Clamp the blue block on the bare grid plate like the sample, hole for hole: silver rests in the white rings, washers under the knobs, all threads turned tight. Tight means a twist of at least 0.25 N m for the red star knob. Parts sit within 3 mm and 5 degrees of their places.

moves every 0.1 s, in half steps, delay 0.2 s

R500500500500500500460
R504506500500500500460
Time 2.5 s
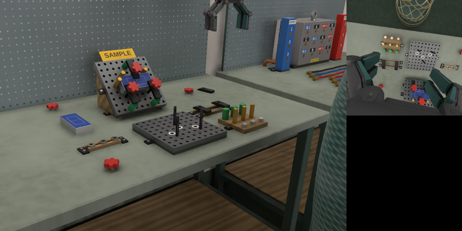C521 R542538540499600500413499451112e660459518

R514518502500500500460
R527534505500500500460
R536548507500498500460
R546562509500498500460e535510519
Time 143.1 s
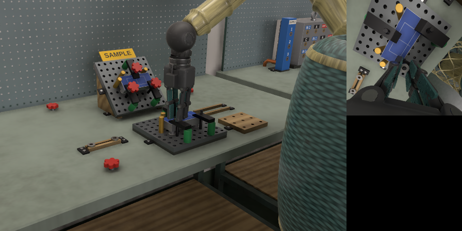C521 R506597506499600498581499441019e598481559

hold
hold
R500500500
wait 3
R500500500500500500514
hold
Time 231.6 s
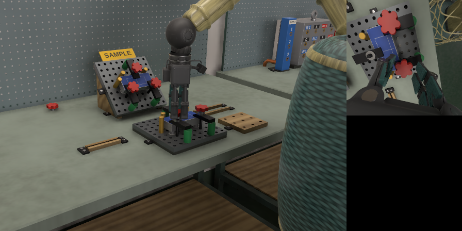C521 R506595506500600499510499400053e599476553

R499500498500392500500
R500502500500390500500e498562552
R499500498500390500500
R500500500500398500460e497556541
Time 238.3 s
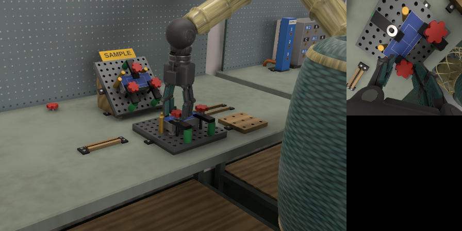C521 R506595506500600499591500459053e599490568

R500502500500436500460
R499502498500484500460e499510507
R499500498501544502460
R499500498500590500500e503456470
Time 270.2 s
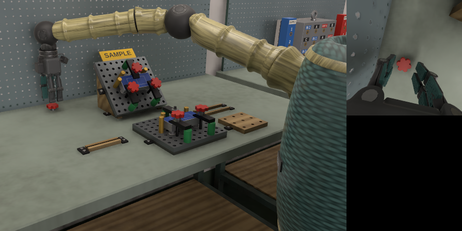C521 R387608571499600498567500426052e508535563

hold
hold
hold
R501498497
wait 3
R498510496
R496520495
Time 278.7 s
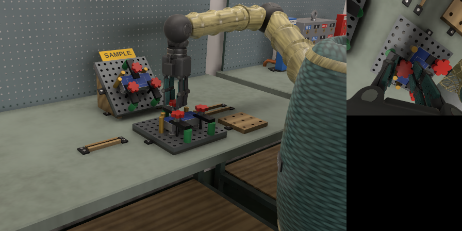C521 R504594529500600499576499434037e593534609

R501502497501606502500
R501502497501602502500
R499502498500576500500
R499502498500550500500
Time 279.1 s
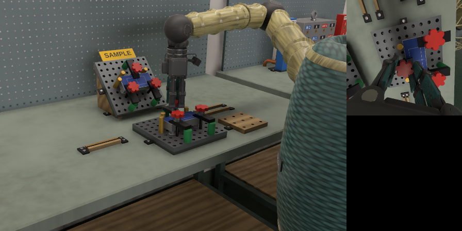C521 R504594529500600499508499400037e594532609

R499502498500538500500
R501502497500536500500e500500500
R501502497500534500500
R501502497500538500500
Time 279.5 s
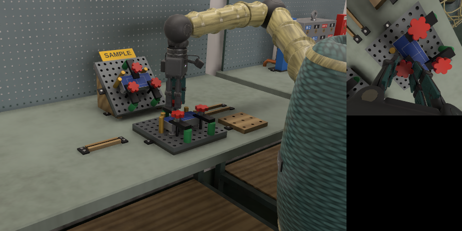C521 R504594529500600499470499405037e595530608

R501502497500562500500
R501502497500588500500e500490496
R501502497500600500500
R501502497500598500500e500488496
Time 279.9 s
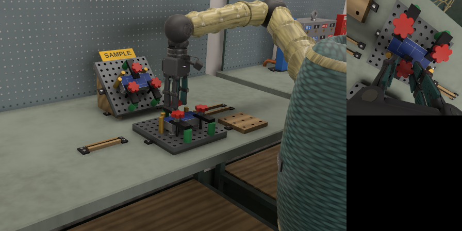C521 R504594529500600499435499424037e595529608

R501502497500566500500
R501502497500526500500
hold
hold
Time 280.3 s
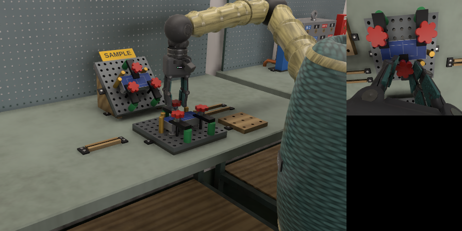C521 R504594529500600499404499471037e595527607

R499500498
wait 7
R499500498500456500516
R499502498500412500500
R501502497500398500500e495516504
R502500499500400500500
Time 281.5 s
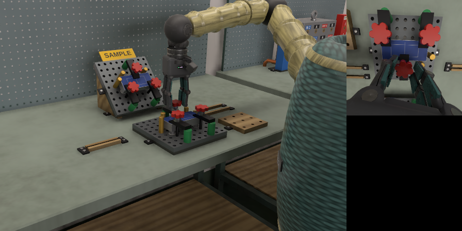C521 R504594529500600499409499460042e595527607

R500498500500398500500e495518504
R499500498502400499500
R499500498500400500500
R499500498500400500500
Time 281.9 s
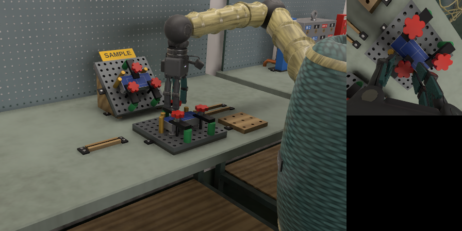C521 R504595528500600499472499404053e595531608

R500498500500400500500e497514504
R500498500500400500500
R501500497500400500500
R501500497500400500500
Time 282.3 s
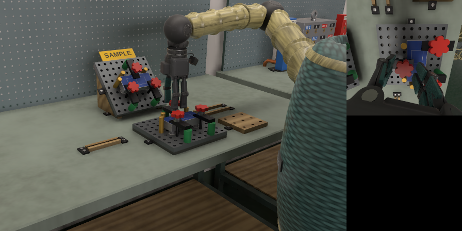C521 R504595528500600499537499407053e594532609

R501500497500400500500e497514504
R500500500500400500500
R500500500500398500500
R499498498500402500500
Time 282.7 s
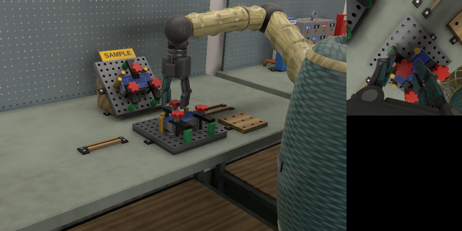C521 R504595528500600499591499458053e593535610

R501498497500402500500e497512504
R502500499500400500500
R500502500500398500500
R500500500500400500500
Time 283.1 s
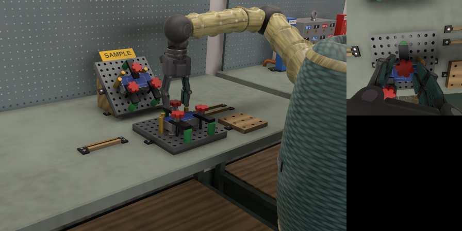C521 R504594528500600499591500541053e593537610

R499498498500400500500
R500498500500410500460e499512503
R500498500500446500460
R500498500500492500460
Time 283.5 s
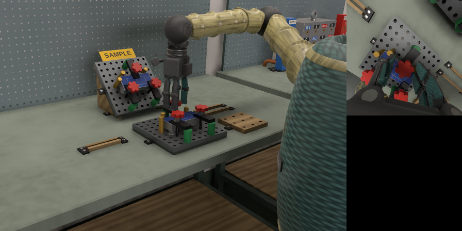C521 R504595528500600499539500592053e593538610

R499498498500544500460
R499498498500582500500
R499498498501598502500
R499498498501600502500
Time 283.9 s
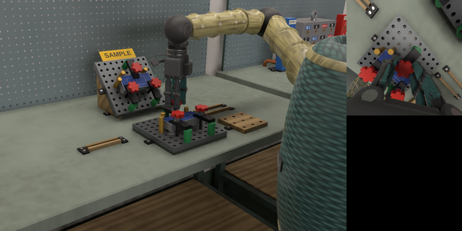C521 R504595529500600499546500589040e593539610

R499498498500602500500e503496501
R499498498500600500500
R499498498500584500500
R499498498500558500500
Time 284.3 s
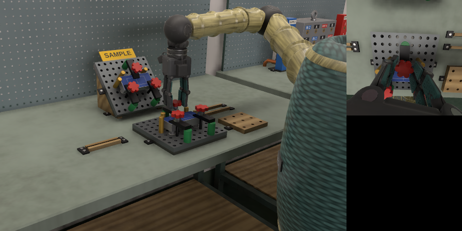C521 R504595529500600499591500541040e593537610

R499498498501542502500
R499498498501534502500
R499498498500534500500
R499498498500534500500
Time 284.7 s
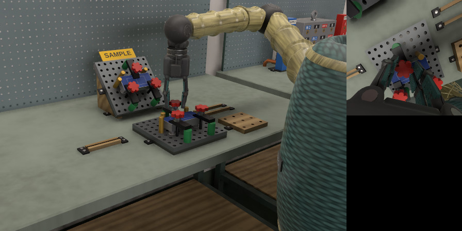C521 R504595529500600499600500490040e593536610

R499498498500538500500
R499498498500562500500e500500500
R499498498501586502500
R499498498500598500500
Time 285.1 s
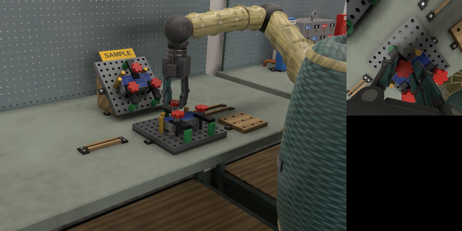C521 R504595529500600499592499461040e593534609

R499496498500598500500
R499496498501582502500e502494499
R499496498500556500500
R499496498500540500500
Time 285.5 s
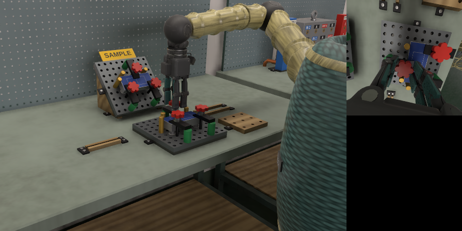C521 R504595529500600499551499414040e594533609

R499496498501534502500
R499496498501534502500
R499496498500534500500
R499496498500540500500
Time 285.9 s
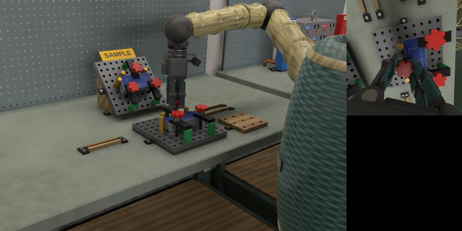C521 R504595529500600499515499401040e594532609

R499496498501564502500e501496497
R499496498501586502500
R499496498500596500500
R499496498500600500500e502486495
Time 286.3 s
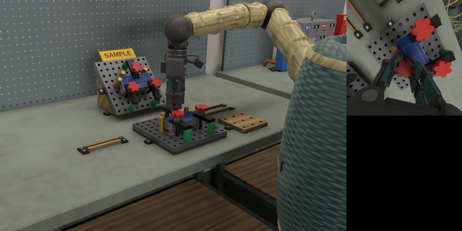C521 R504595529500600499482499402040e594531609

R499496498500600500500
R499496498500602500500e502486495
R499496498500578500500
R499496498500538500500
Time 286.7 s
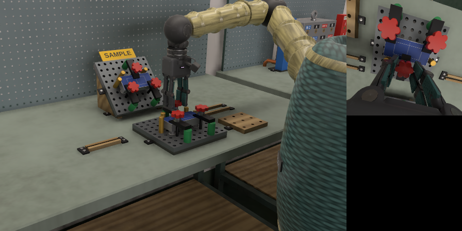C521 R504595529500600499415499448040e595528608

hold
hold
R499496498500458500513
R499496498500414500500e495512504
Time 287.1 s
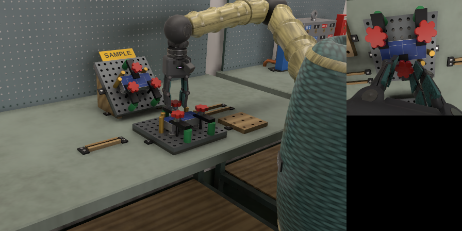C521 R504595529500600499404500472040e595527607

R501498497502398499500
R502502499502398499500e496516506
R499500498500402500500
R499500498500402500500
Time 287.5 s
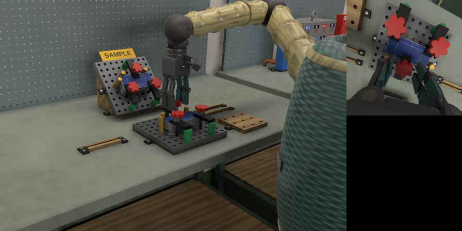C521 R504594529500600500437500422053e595528608

R499498498500400500500e497512504
R502500499500400500500
R502500499500400500500
R500500500500400500500e497512504
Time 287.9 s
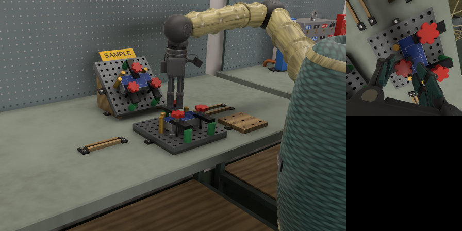C521 R504594528500600499498499400053e594531609

R499498498500398500500
R499500498500400500500
R501500497500402500500e497514504
R501498497500400500500
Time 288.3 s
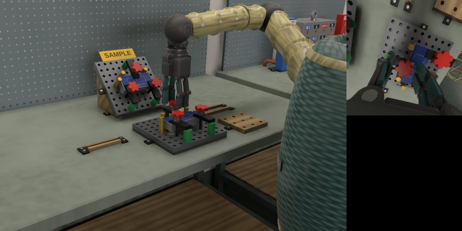C521 R504594528500600499574499433053e594534609

R500500500500398500500
R500498500500400500500
R502500499500400500500
R502500499500402500500e499512503
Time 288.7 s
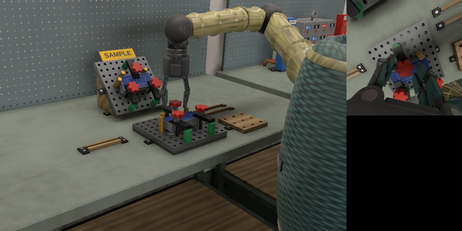C521 R504594528500600499600500503053e593536610

R500500500500400500500
R499498498500398500500
R499500498500400500500
R502500499501408502460e498512501
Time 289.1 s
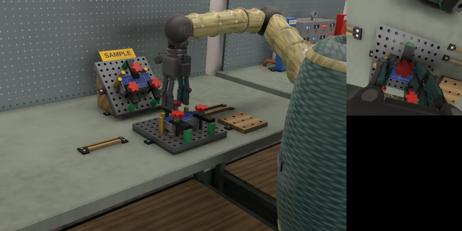C521 R504594529500600499577500564053e593538610

R500500500501442502460
R500500500500488500460
R499500498500540500490
R499500498500580500490
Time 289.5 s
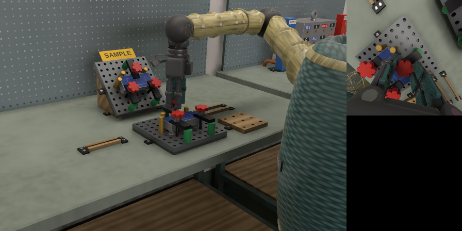C521 R504594529500600499525501597041e593539611

R499500498500598500490
R499500498500602500500e500498500
R499500498500600500500
R499500498500602500500
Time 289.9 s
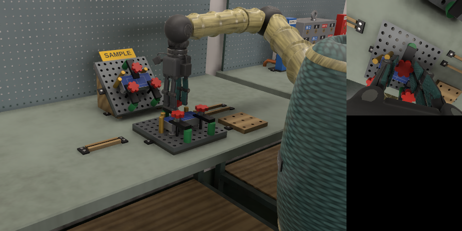C521 R504594529500600500567500574041e593537610

R499500498500600500500
R499500498500600500500
R499500498500600500500
R499500498501600502500e502496499
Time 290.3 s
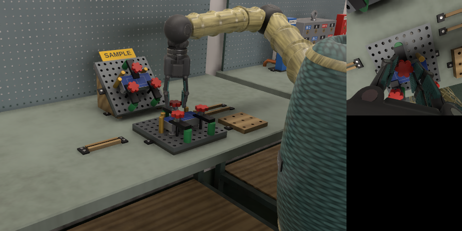C521 R504594528500600499600500497041e593536610

R499500498501600502500
R499500498500600500500
R499500498501602502500
R499500498501602502500e502496499
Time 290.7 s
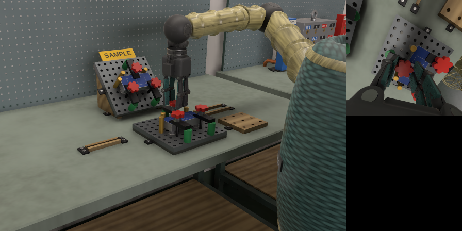C521 R504595528501600499571499429041e593534609

R499500498501602502500
R499500498501600502500
R499500498501598502500
R499500498501600502500
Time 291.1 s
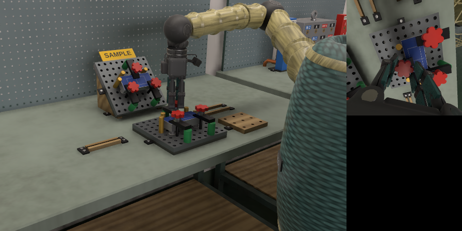C521 R504595529500600499502499400041e594532609

R499500498500602500500e501490497
R501500497500600500500
R501500497500600500500
R501500497500592500500e502488495
